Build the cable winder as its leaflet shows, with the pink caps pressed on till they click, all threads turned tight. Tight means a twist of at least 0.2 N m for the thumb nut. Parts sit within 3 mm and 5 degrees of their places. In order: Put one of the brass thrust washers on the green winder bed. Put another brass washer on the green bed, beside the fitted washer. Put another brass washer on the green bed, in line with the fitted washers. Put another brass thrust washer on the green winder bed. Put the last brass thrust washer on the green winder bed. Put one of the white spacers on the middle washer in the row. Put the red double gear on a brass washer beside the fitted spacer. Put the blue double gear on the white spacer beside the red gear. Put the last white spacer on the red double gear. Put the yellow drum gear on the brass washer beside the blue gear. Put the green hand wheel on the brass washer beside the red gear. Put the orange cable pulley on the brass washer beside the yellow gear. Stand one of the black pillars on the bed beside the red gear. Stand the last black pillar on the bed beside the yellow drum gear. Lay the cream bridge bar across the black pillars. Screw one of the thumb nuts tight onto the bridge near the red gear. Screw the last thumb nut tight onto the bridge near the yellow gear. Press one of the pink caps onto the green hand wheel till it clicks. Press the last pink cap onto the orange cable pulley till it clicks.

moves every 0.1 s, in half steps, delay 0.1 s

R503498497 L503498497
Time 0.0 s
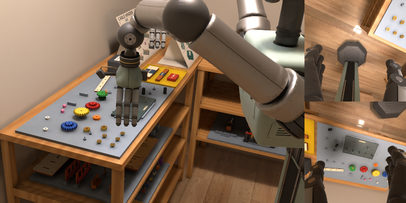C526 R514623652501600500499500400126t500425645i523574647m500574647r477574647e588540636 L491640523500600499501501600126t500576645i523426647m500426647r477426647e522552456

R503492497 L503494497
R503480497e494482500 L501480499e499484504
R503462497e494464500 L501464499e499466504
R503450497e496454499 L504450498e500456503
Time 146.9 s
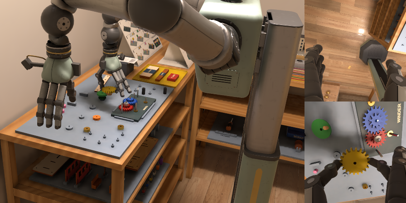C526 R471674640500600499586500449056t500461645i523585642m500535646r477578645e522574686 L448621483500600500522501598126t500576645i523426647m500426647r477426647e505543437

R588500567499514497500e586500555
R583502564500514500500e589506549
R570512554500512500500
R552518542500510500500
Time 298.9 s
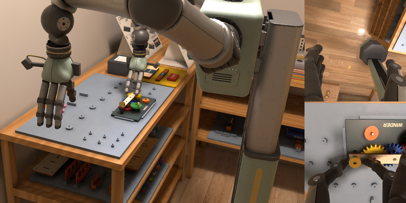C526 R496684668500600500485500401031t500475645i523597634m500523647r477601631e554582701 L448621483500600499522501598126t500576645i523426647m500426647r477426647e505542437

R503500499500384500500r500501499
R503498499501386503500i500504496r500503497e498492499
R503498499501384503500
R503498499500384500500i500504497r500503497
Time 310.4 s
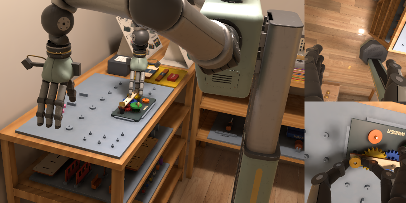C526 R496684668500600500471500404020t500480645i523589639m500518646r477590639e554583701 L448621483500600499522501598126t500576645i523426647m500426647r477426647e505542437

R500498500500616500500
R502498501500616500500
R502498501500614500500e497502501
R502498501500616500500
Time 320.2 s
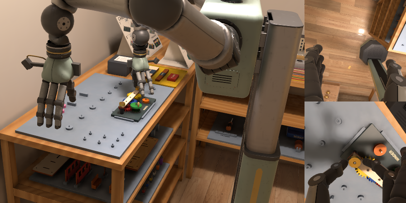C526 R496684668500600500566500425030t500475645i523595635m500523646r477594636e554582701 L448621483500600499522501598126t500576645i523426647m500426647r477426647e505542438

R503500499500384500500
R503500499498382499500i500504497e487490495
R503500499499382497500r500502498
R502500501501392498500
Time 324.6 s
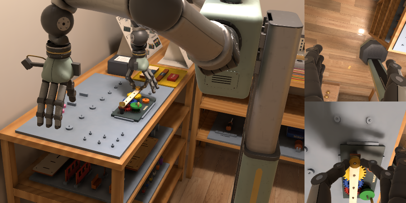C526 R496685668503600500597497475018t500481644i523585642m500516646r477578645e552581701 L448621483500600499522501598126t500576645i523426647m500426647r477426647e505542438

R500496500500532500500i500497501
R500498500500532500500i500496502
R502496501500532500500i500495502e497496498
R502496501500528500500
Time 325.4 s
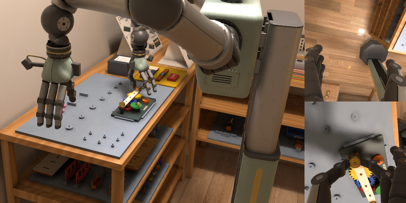C526 R496685668502600498581497441018t500481644i523577645m500516646r477578645e553581701 L448621483500600499522501598126t500576645i523426647m500426647r477426647e505542438

R500498500500512500500
R503496499502512501500
R503496499502512501500
R502498501500512500500
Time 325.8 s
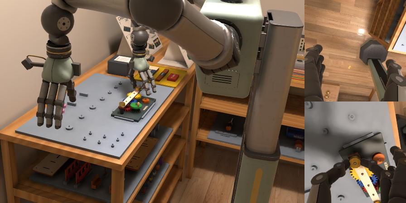C526 R496685668502600499576498435018t500481644i523577645m500516646r477578645e553581701 L448621483500600499522501598126t500576645i523426647m500426647r477426647e505542438

R502496501499512502500
R500496500499512502500
R500498500500512500500
R500498500500514500500
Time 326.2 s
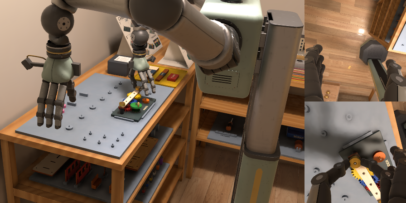C526 R496685668502600498571497429018t500481644i523577645m500517646r477578645e553582701 L448621483500600499522501598126t500576645i523426647m500426647r477426647e505542438

R501496498500514500500
R501496498500512500500
R502498501500512500500
R502498501500512500500
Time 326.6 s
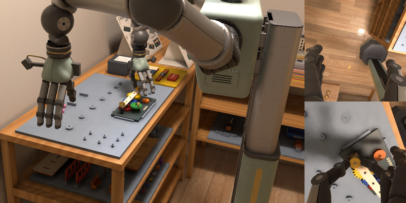C526 R496685668502600498565497424018t500481644i523577645m500517646r477578645e554582701 L448621483500600499522501598126t500576645i523426647m500426647r477426647e505542438

R501496498500512500500
R501498498500514500500
R500498500500514500500
R502496501501512503500
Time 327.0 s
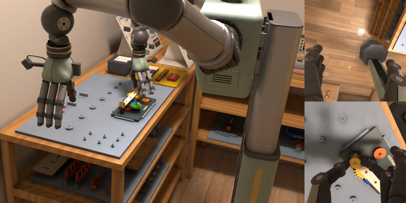C526 R496685668502600498559497419018t500481644i523577645m500517646r477578645e554582701 L448621483500600499522501598126t500576645i523426647m500426647r477426647e505542438

R501496498501512503500
R500498500500514500500
R500498500500514500500
R500496500500510500500
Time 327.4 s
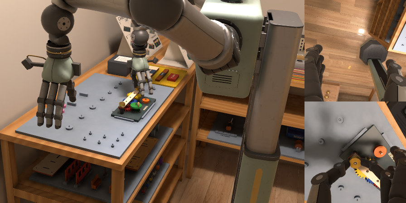C526 R496685668502600498552497415018t500481644i523577645m500517646r477578645e554582701 L448621483500600499522501598126t500576645i523426647m500426647r477426647e505542438

hold
hold
Rt500512496m500482493
R501498498502500501500t500499500m500499500
R503498499502492501500m500501500
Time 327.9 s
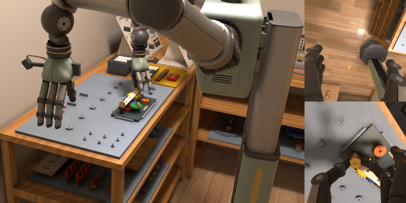C526 R496684668502600498551497414019t500481644i523577645m500517646r477578645e554582701 L448621483500600499522501598126t500576645i523426647m500426647r477426647e505542438

R503498499502476501500t500499500
R503498499502442501500e492492498
R503498499501406503500t500499500m500500499
R503498499501390503500t500496500m500503500
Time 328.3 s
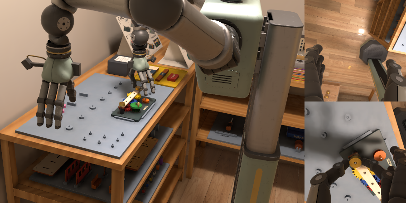C526 R496684668501600499582499443023t500479645i523577645m500520647r477578645e554581701 L448621483500600499522501598126t500576645i523426647m500426647r477426647e505542438

R504500500502388501500e490492497
R504500500501386498500t500496499m500502499
R503500499500392496500t500499500i500509495m500502500r500509495
R503500499501432498500i500517491r500514492
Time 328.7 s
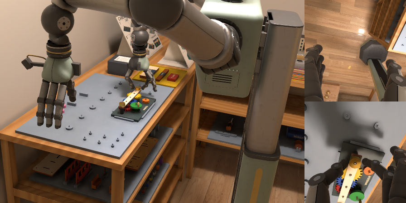C526 R496684668502600501598498521029t500475644i523578644m500522646r477579644e552580701 L448621483500600499522501598126t500576645i523426647m500426647r477426647e505542438

R503498499500474500500t500500501i500515492r500514492
Ri500513492r500512492
Ri500511492r500510493
Rt500501500i500510492m500499500r500510492
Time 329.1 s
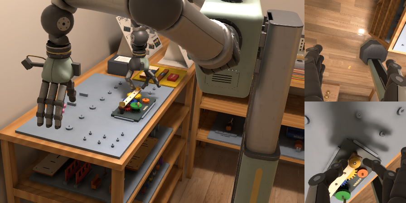C526 R496684668502600501595497532030t500475645i523594636m500523646r477594636e552580701 L448621483500600499522501598126t500576645i523426647m500426647r477426647e505542437

Rt500505500m500495500
hold
Rt500505500i500501499m500495500
Rt500500499m500495500
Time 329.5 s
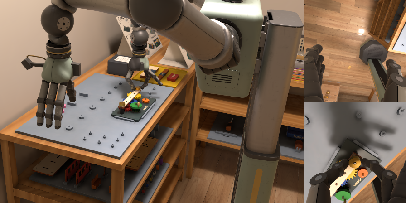C526 R496684668502600501595498532023t500478645i523603629m500519647r477602629e552580700 L448621483500600499522501598126t500576645i523426647m500426647r477426647e505542438

Rt500505498i500499500m500493497
Rt500515494i500497503m500480491r500498502
Rt500524490i500494505m500469484r500496504
Rt500525489i500494505m500468483r500494505
Ri500493506m500468483r500494505
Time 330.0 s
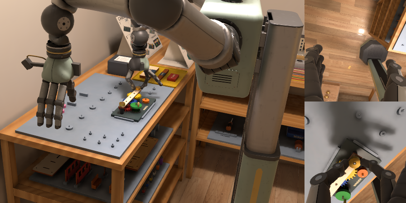C526 R496685668502600501595498532020t500480644i523599632m500517646r477600631e552580700 L448621483500600499522501598126t500576645i523426647m500426647r477426647e505542437

Ri500494505r500494505
R504496498500502500500i500496503m500467483r500493505
R503496499500504500500r500493504
R503498499500506500500r500493504
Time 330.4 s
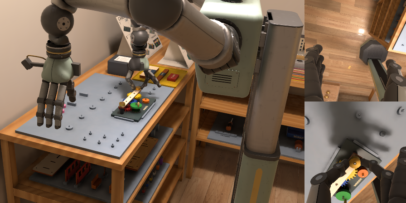C526 R496685668502600501595497531019t500480644i523591638m500517646r477594636e552580700 L448621483500600499522501598126t500576645i523426647m500426647r477426647e505542437

R503496499500512500500i500498501r500493504
R503496499500520500500r500493504
R503498499500528500500
R503496499500532500500i500498501m500468483r500494503
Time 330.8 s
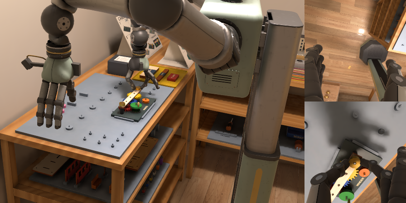C526 R496685668503600500598497522019t500480644i523588640m500516646r477586641e552580701 L448621483500600499522501598126t500576645i523426647m500426647r477426647e505542437

R503496499500532500500i500496502r500495503
R501498498500532500500e496494500
R501498498502532501500i500496502m500469483r500497502
R502496501502532501500i500496502
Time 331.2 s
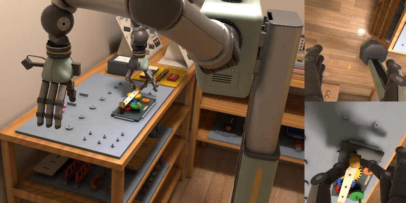C526 R496684668503600500600497495018t500480644i523585642m500516645r477579644e552580700 L448621483500600499522501598126t500576645i523426647m500426647r477426647e505541437

R502496501500532500500
R501498498500532500500i500496502
R501498498500532500500
R503498499499526502500
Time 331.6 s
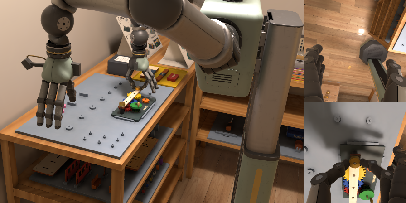C526 R496684668503600500596497473018t500480644i523581644m500516646r477578645e552581701 L448621483500600499522501598126t500576645i523426647m500426647r477426647e505541437

R502498501499516502500
R502498501500512500500
R503498499500496500500
hold
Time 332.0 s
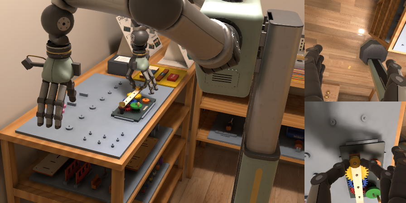C526 R496684668502600499593498464018t500480644i523580645m500516646r477578645e553581701 L448621483500600499522501598126t500576645i523426647m500426647r477426647e505541437

hold
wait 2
Rt500512496m500483493
Rt500501500m500499500
Rt500499500m500501500
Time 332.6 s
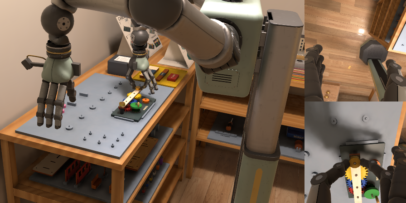C526 R496684668502600499594498467018t500480644i523580645m500516646r477578645e553581701 L448621483500600499522501598126t500576645i523426647m500426647r477426647e505541437

hold
Rt500499500
Rm500500499
Rt500496500i500501499m500505500r500502499
Rt500493499i500512493m500508500r500513493
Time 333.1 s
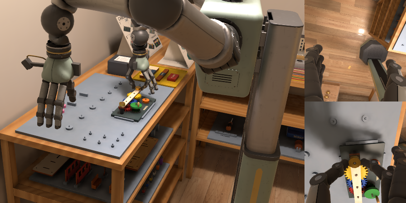C526 R496684668502600499594498467024t500477645i523580645m500519646r477578645e553581701 L448621483500600499522501598126t500576645i523426647m500426647r477426647e505541437

Rt500492500i500514492r500514492
Rt500496500i500516490r500514492
Rt500499500i500513491r500513491
Ri500509492r500511491
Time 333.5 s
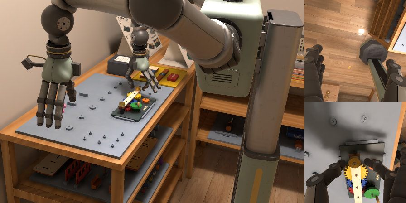C526 R496684668502600499594498466037t500471645i523596635m500526646r477595636e553581701 L448621483500600499522501598126t500576645i523426647m500426647r477426647e505541437

R501494498t500501500i500506495r500506494
R501488498r500504496
R503478499i500502498
R503466499i500501499r500504496
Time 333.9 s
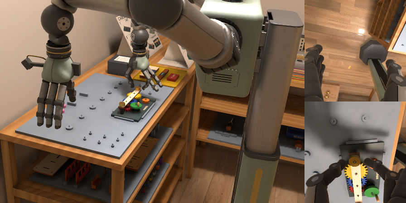C526 R496682668502600499594498466037t500472645i523602630m500526646r477597634e554580701 L448621483500600499522501598126t500576645i523426647m500426647r477426647e505541437

R498466499
R493480496
R477490487500502500500
R458496476
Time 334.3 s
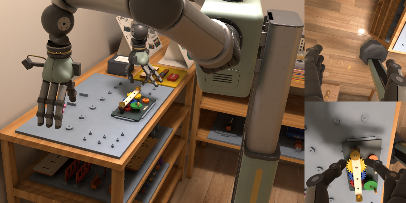C526 R495677667502600499594498466037t500472645i523603629m500526646r477597634e554579701 L448621483500600499522501598126t500576645i523426647m500426647r477426647e505541437

R438498464500502500500r500504497
R421500457501504498500
R409498450500506500500e396490452
R407498449500506500500r500504496
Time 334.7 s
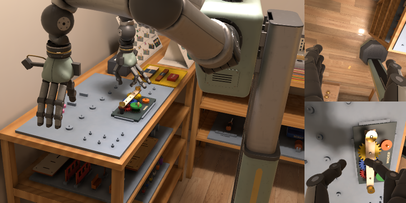C526 R477678658503600499593497463037t500472645i523603629m500526646r477599632e534577693 L448621483500600499522501598126t500576645i523426647m500426647r477426647e505541438

R406496450500504500500r500504497
R407496449500504500500
R407498449499504502500
R407498449499506502500
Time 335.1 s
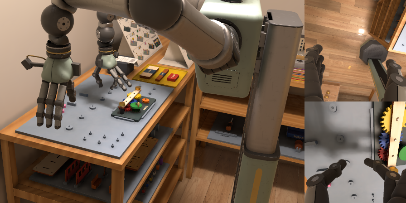C526 R457677646503600499592496460037t500472645i523603629m500526646r477602630e515578680 L448621483500600499522501598126t500576645i523426647m500426647r477426647e505542437

R404502449
R406512450502504501500
R406524450500506500500
R410538452500506500500e428534373
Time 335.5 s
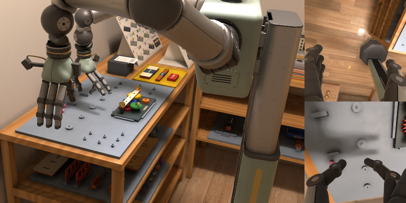C526 R438679636504600498590496457037t500472645i523603629m500526646r477603629e502580666 L448621483500600499522501598126t500576645i523426647m500426647r477426647e505542437

R420544458e444536366
R436542467501502503500
R456532479
R477518491501502503500
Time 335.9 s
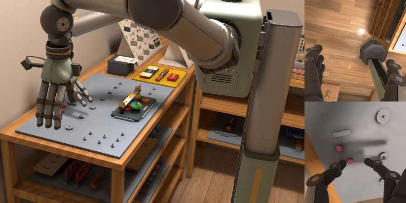C526 R421690627505600498589495455037t500472645i523603629m500526646r477603629e489590634 L448621483500600499522501598126t500576645i523426647m500426647r477426647e505541437

R491504499
R501500503
hold
hold
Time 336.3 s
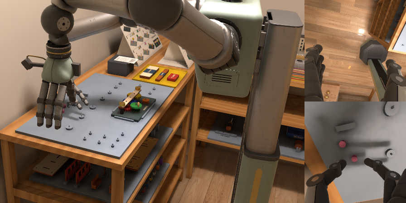C526 R419690626504600498589496454037t500472645i523603629m500526646r477603629e488592630 L448621483500600499522501598126t500576645i523426647m500426647r477426647e505541437

hold
hold
hold
R510496503
R511496504
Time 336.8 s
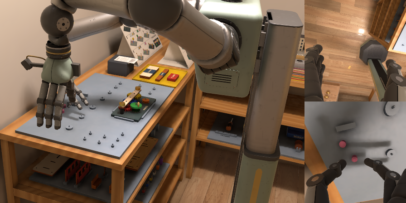C526 R419690626504600498589496454037t500472645i523603629m500526646r477603629e488592631 L448621483500600499522501598126t500576645i523426647m500426647r477426647e505541437

hold
hold
hold
R505500499t500502500m500499500
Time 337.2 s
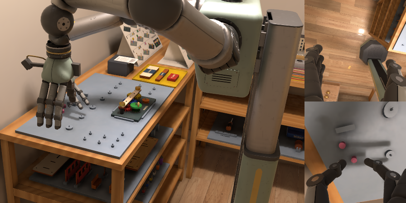C526 R420690627504600498589496454037t500472645i523603629m500526646r477603629e488591632 L448621483500600499522501598126t500576645i523426647m500426647r477426647e505541437

R502502497t500504500m500496500
R500502496
R499502495t500504501m500496501
R499504495t500500501m500500501
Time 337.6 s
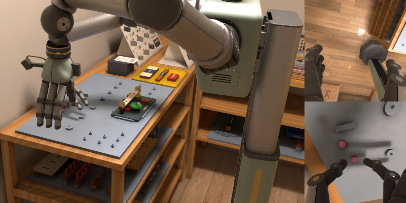C526 R419691626504600498589496454032t500475644i523603629m500524646r477603629e488592630 L448621483500600499522501598126t500576645i523426647m500426647r477426647e505541437

R502504497t500507498i500498502m500490497r500497502
R505506499t500502500i500500501m500498500r500499500
R506508501t500507498i500498501m500491497r500499501
R506508501t500499501i500500499m500503502r500502499
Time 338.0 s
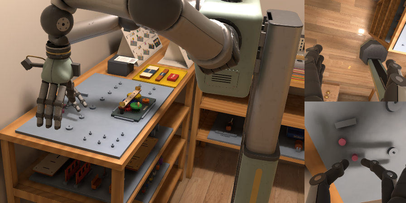C526 R418693625504600498589496454022t500479644i523602629m500518645r477601630e488595625 L448621483500600499522501598126t500576645i523426647m500426647r477426647e505541437

R506508501i500501499m500502501
R506508501i500502498
R508508502
R508506502i500504496m500501500
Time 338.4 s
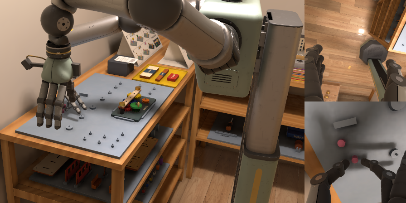C526 R418695625504600498589496454023t500479645i523600632m500519646r477603629e488597624 L448621483500600499522501598126t500576645i523426647m500426647r477426647e505541437

R506506501i500503498
R506508501
R507508500i500504496
R507506500i500502498
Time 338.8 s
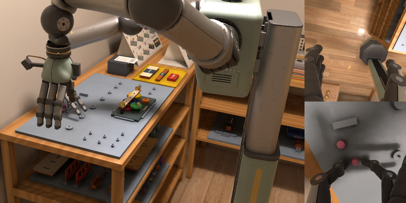C526 R418697625504600498589496454024t500478645i523601631m500520646r477603629e488599623 L448621483500600499522501598126t500576645i523426647m500426647r477426647e505541437

R507496500
hold
hold
R508498502
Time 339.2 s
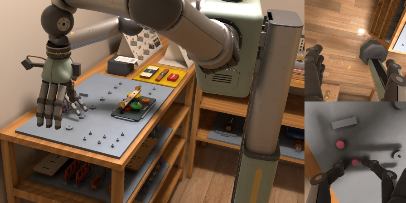C526 R418697625503600498589496454025t500478645i523603629m500520646r477603629e488599623 L448621483500600499522501598126t500576645i523426647m500426647r477426647e505541437

hold
hold
Rt500503500m500498500
R509498501t500505500m500495500
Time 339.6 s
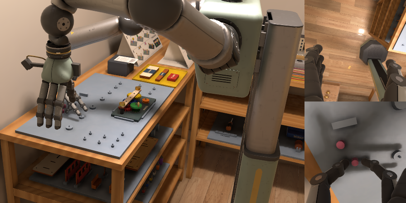C526 R418697625504600498589496454024t500478645i523603629m500520646r477603629e488599623 L448621483500600499522501598126t500576645i523426647m500426647r477426647e505541437

Rt500505500
Rt500505500m500495500
Rt500505500m500495500
Rt500505500m500495500
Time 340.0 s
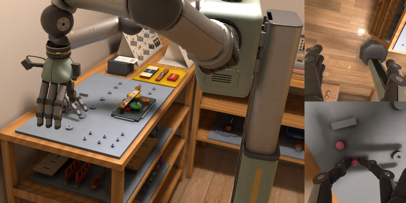C526 R419697625504600498589496454015t500483645i523603629m500515646r477603629e488598624 L448621483500600499522501598126t500576645i523426647m500426647r477426647e505541437

Rt500505500m500495500
Rt500503498i500499501m500496498
Rt500506497i500494505m500491496r500497503
Rm500490495r500493506
Rt500507498i500494505m500489496r500492506
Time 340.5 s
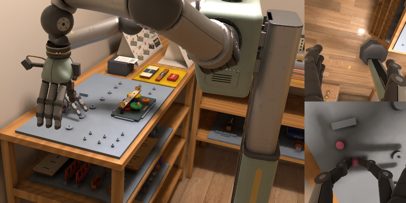C526 R419697625504600498589496454011t500485645i523600631m500513647r477601630e488598624 L448621483500600499522501598126t500576645i523426647m500426647r477426647e505541437

R507498500t500507498i500494505r500493506
Ri500494505r500494505
Ri500493505r500493504
Ri500493505
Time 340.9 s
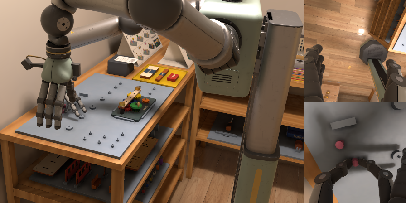C526 R419697625504600498589496454010t500485645i523594636m500513646r477594636e488598624 L448621483500600499522501598126t500576645i523426647m500426647r477426647e505541437

Ri500496503r500497502
R506496501i500496502
R506490501i500499501
R508476502
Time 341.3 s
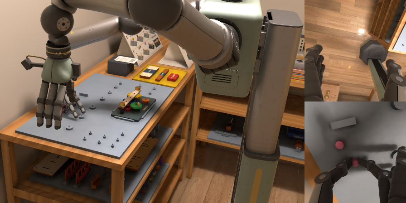C526 R419697625504600498589496454010t500486645i523588641m500513647r477585642e488598624 L448621483500600499522501598126t500576645i523426647m500426647r477426647e505541437

R509456501i500498501
R517440503i500499500
R530430504
R550432506498502499500i500498501
